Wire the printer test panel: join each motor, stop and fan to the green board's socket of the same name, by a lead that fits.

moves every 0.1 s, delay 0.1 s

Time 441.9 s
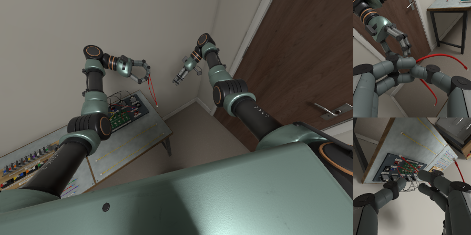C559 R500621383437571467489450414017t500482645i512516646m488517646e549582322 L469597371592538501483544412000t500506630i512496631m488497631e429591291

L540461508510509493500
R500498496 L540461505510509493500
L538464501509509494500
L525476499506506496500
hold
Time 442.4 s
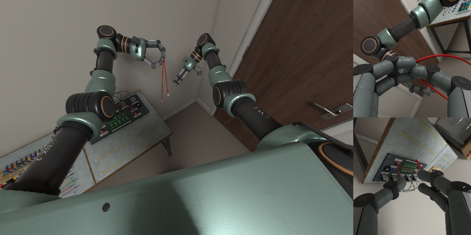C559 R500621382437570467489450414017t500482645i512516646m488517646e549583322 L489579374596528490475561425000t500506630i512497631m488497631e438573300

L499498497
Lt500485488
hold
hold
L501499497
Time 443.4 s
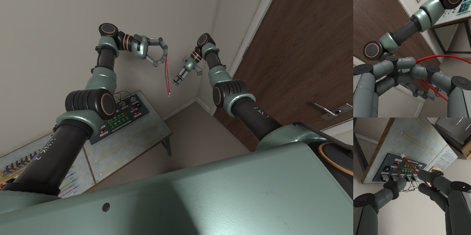C559 R500621382437570467489450414017t500482645i512516646m488517646e549583322 L490578375596527490475562425000t500506630i512497631m488497631e439571300

hold
hold
hold
hold
hold
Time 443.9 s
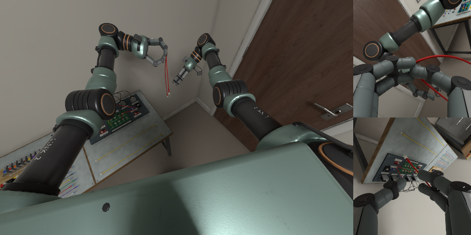C559 R500621382437570467489450414017t500482645i512516646m488517646e549583322 L490578375596527490475562425000t500506630i512497631m488497631e439571300

hold
hold
hold
hold
hold
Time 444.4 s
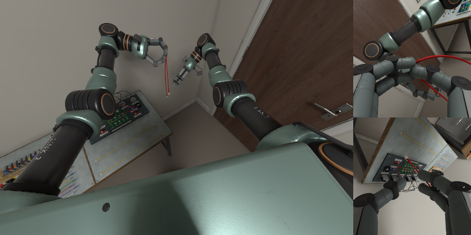C559 R500621382437570467489450414017t500482645i512516646m488517646e549582322 L490578375596527490475562425000t500506630i512497631m488497631e439571300

hold
L501501493
L502503489
L503504487
L502504487
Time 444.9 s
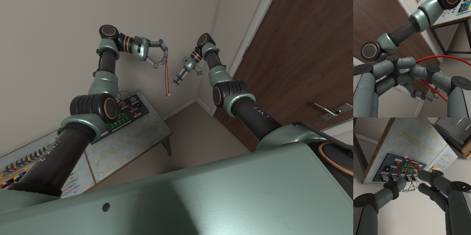C559 R500621382437570467489450414017t500482645i512516646m488517646e549582322 L490579373596527491475562425000t500506630i512497631m488497631e439575299

L502504486
L501503487
L501501491
hold
hold
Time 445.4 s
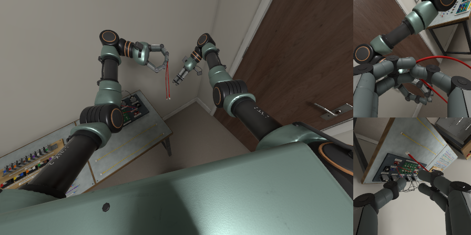C559 R500621382437570467489450414017t500482645i512516646m488517646e549582322 L491581368596527491475562425000t500506630i512497631m488497631e441584296

hold
hold
hold
L498498497
hold
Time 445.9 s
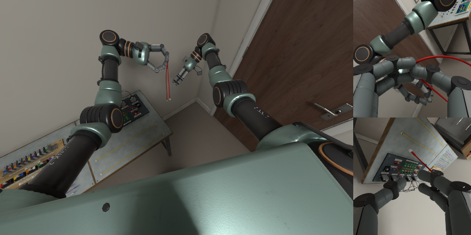C559 R500621382437570467489450414017t500482645i512516646m488517646e549582322 L491581368596527490475562425000t500506630i512497631m488497631e441584296

L499499497
hold
hold
hold
hold
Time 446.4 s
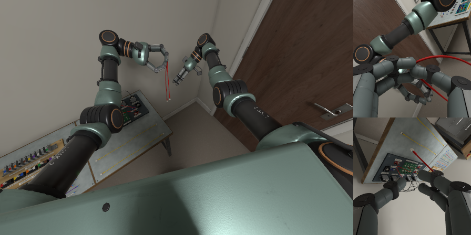C559 R500621382437570467489450414017t500482645i512516646m488517646e549582322 L491581368596527490475562425000t500506630i512497631m488497631e441584296

hold
hold
R495510489503494496500t500499500i500502500m500501500
R489522481506488493500
R484528476507484491500
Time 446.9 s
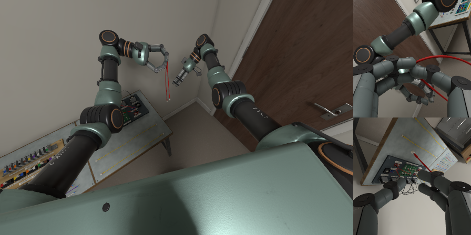C559 R499624380442573465492452412018t500482645i512517646m488517646e547583322 L491581368596527490475562425000t500506630i512497631m488497631e441584296

R485526477507484491500t500499500
R485525476507483492500
R485522477507484493500
R486516483505488495500
R487510489503493496500
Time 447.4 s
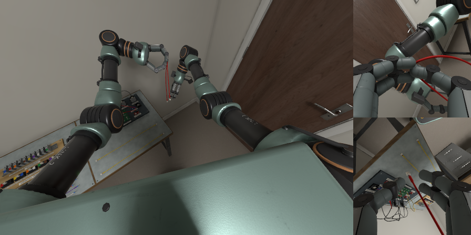C559 R492638369463584461512463408020t500481645i512518646m488518646e537591315 L491581368596527490475562425000t500506630i512497631m488497631e441584296

R487504495501497498500
R487501497
R488500498
R488500497
R492499498
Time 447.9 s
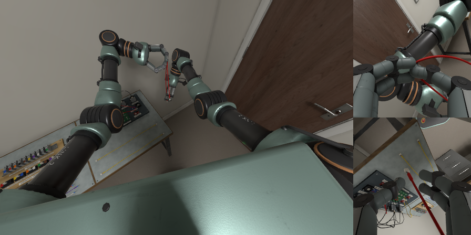C559 R485640368467586461515464408020t500481645i512518646m488518646e532589315 L491581368596527490475562425000t500506630i512497631m488497631e441584296

hold
hold
hold
hold
hold
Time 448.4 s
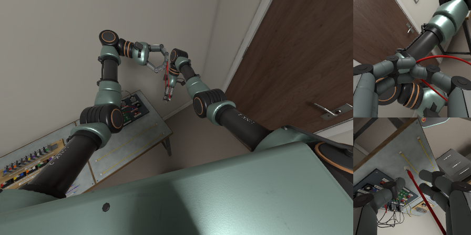C559 R484640368467586461515464408020t500481645i512518646m488518646e531587315 L491581368596527490475562425000t500506630i512497631m488497631e441584296

R500498497
R500497497t500504500i500497500m500496500
Rt500505500i500496500m500495500
hold
Rt500505500i500496500m500495500
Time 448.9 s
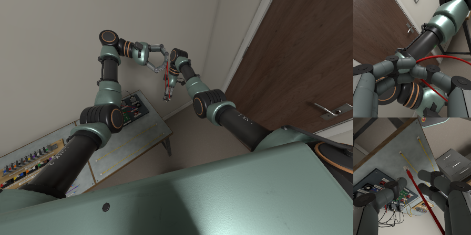C559 R484640368467586461515464408014t500484645i512516646m488514647e531587315 L491581368596527490475562425000t500506630i512497631m488497631e441584296

Rt500505500i500496500m500495500
Rt500505500i500496500m500495500
Rt500505500i500496500m500495500
Rt500505500i500496500m500495500
Rt500505500i500496500m500495500
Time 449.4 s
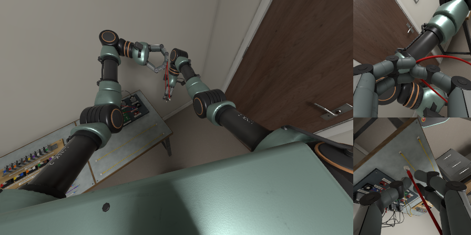C559 R484640368467586461515464408001t500491645i512511646m488508647e531587315 L491581368596527490475562425000t500506630i512497631m488497631e441584296

Rt500505500i500496500m500495500
Rt500505500i500495500m500495500
Rt500505500i500497500m500495500
Rt500505498i500496499m500496499
Rt500508496i500493497m500493497
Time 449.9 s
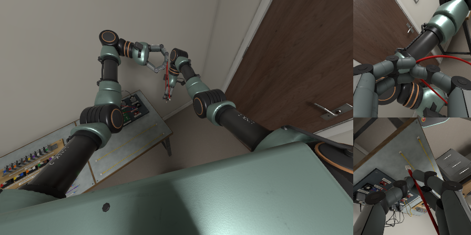C559 R484640368467586461515464408000t500495647i512509648m488504648e531587315 L491581368596527490475562425000t500506630i512497631m488497631e441584296

Rt500509496i500492497
Rt500508496
hold
Rt500503497i500496498m500498498
Rt500494499i500503499m500506499
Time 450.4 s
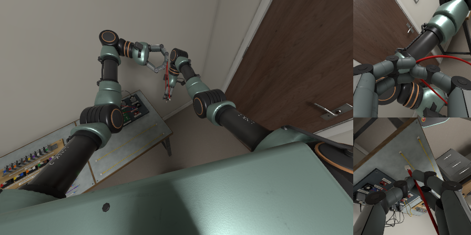C559 R484640368467586461515464408000t500496646i512508647m488503647e531587315 L491581368596527490475562425000t500506630i512497631m488497631e441584296

Rt500489499i500507499m500512499
Rt500489500i500508500m500512500
Rt500491500i500507500
Rt500496500i500503500
Rt500499500i500501500
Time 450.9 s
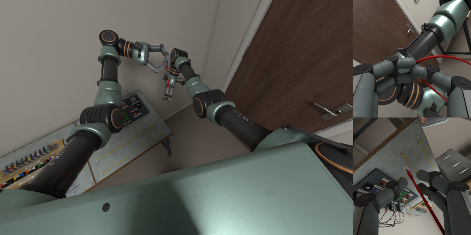C559 R484640368467586461515464408014t500484645i512515646m488514647e531587315 L491581368596527490475562425000t500506630i512497631m488497631e441584296

hold
hold
hold
hold
hold
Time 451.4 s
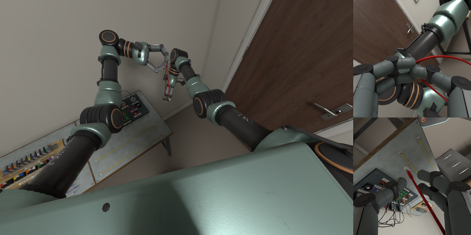C559 R484640368467586461515464408015t500483645i512516646m488515647e531587315 L491581368596527490475562425000t500506630i512497631m488497631e441584296

hold
hold
R499498497
R498498497t500504500i500496500m500496500
Rt500505500m500495500
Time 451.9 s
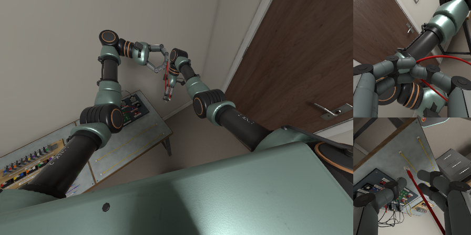C559 R483640368467586461515464408015t500483645i512516646m488515647e530587315 L491581368596527490475562425000t500506630i512497631m488497631e441584296

Ri500495500m500495500
Rt500505500i500495500m500495500
Rt500505500i500495500m500495500
Rt500505500i500495500m500495500
Rt500505500i500495500m500494500
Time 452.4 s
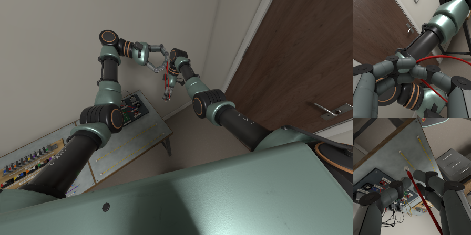C559 R483640368467586461515464408001t500491645i512509647m488508647e530587315 L491581368596527490475562425000t500506630i512497631m488497631e441584296

Rt500505500i500495500m500494500
Rt500505500i500495500m500494500
Rt500503499i500497499m500498499
Rt500507497i500493497m500495497
Rt500508496i500492497m500494497
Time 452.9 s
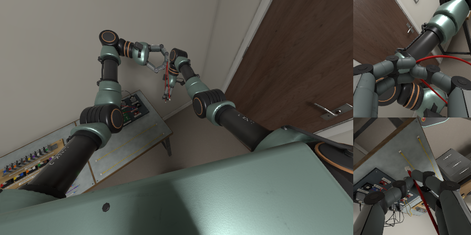C559 R483640368467586461515464408000t500494646i512507648m488503647e530587315 L491581368596527490475562425000t500506630i512497631m488497631e441584296

hold
hold
Rt500503498i500497498m500500499
Rt500495499i500504499m500507500
Rt500490499i500509499m500512500
